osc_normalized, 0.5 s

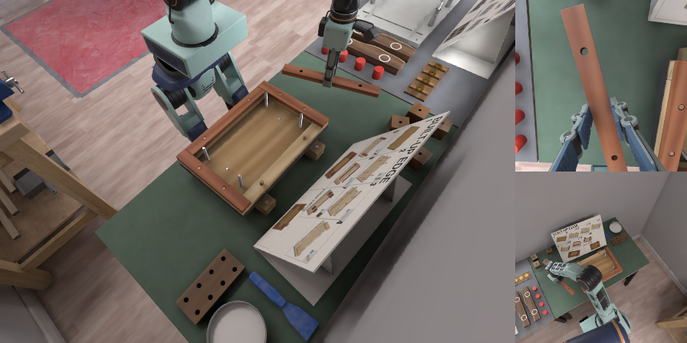R 444 148 108, 1 0 -100, 31 -95 0, 31. Base. Camera 734 -465 706, -35 34 -87, 75 66 -5

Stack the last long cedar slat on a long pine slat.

[0.101, -0.465, 0.286, 0.006, -0.010, 0.551, 1.00, 0.000, 0.000, 0.000]
